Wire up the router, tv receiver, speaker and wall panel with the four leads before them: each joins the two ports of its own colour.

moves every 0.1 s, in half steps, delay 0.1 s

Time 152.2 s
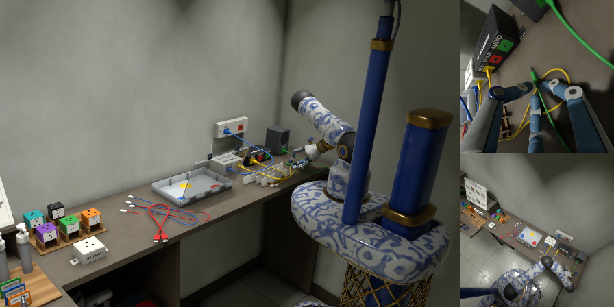C521 R585687705431568525564574477013t500486646i513505646m486505646e576596650

Rt500505500i496500500m505500500
Rt500505500i495500500
Rt500505500i496499500m505499500
Rt500505500i496499500
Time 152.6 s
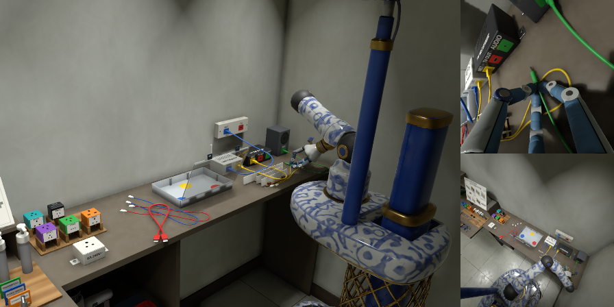C521 R585687705431568525564574477003t500491647i509503646m491504646e576596650

Rt500505500i495499500m505499500
R500498500t500506500m506499500
R499496498t500507499i494498500m506498500
R499492498i493498499m507497499
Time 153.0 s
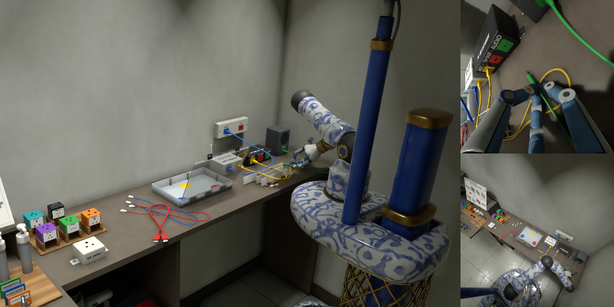C521 R585687705431568525564574477000t500494648i508503648m493503648e576595650

R500488500i492496498m507496498
R500484500t500508496i490495495m510495495
R500478500t500509496i490495494m510494494
R500474500i490495494
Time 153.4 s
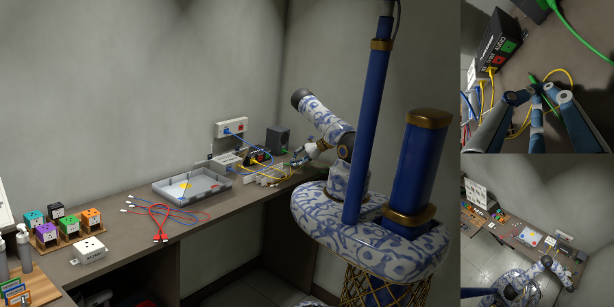C521 R585684705431568525564574477000t500495649i508504650m493504650e575593649

R500474500m510494494
R500484500
R500494500
R500498500
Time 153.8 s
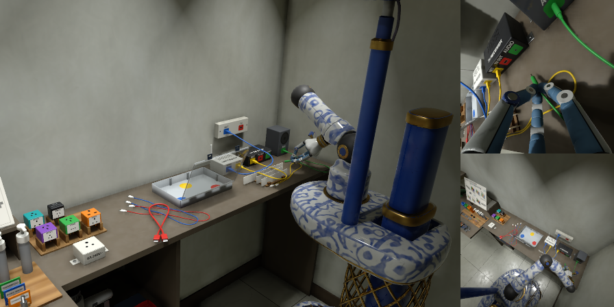C521 R585680705431568525564574477000t500495649i508504649m493504649e575590648

hold
hold
hold
hold
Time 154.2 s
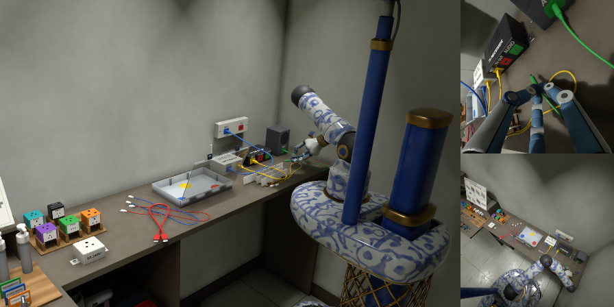C521 R585679705431568525564574477000t500495649i508504649m493504649e575590648

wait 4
R496474500497508507500
R490452499494516513500
R487460498490520518500
R484480500486522523500
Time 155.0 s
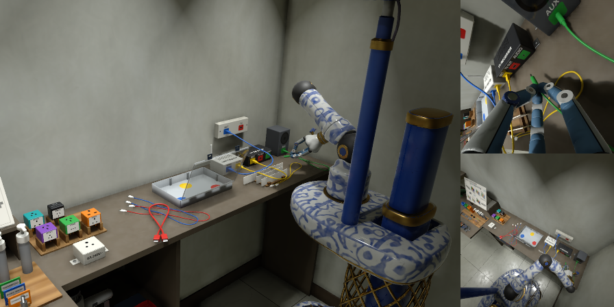C521 R583672705428563529555577468000t500495649i508504649m493504649e576585646

R480494502484522524500
R478502499483522522500e498502501
R478508499484522519500
R477514500482522517500
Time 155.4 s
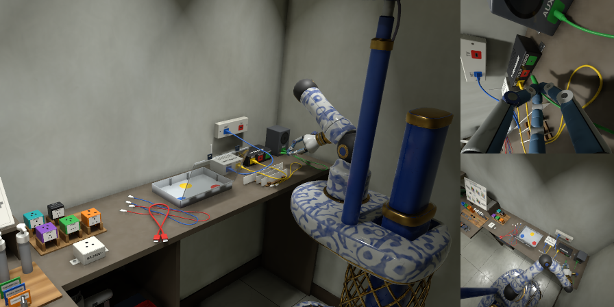C521 R578672705424555535534580450000t500495649i508504649m493504649e576585647

R474522504484526516500
R469526507488526514500
R466522513491522508500
R469516518497516502500
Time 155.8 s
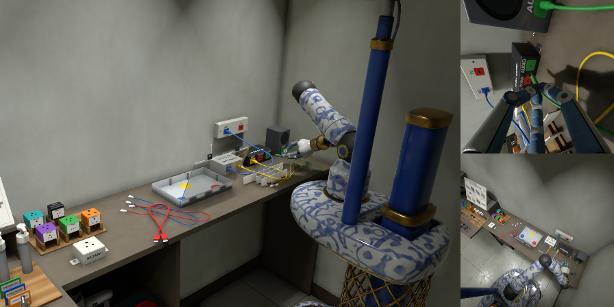C521 R571677708425551543516576438000t500495649i508504649m493504649e574585646

R482508513
R495504503
hold
hold
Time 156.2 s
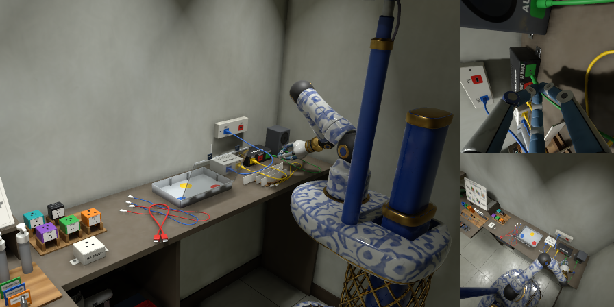C521 R569679709427551546514577437000t500495649i508504649m493504649e573586645

R500498500
hold
hold
hold
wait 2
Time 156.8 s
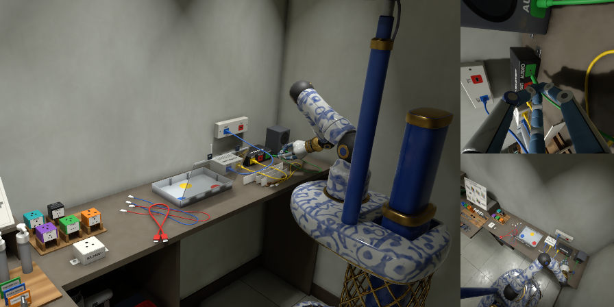C521 R569678709427551546514577437000t500495649i508504649m493504649e573586645

hold
R501500502
R498504508502494503500
R497510514503488505500
R494508513502490503500
R490504506
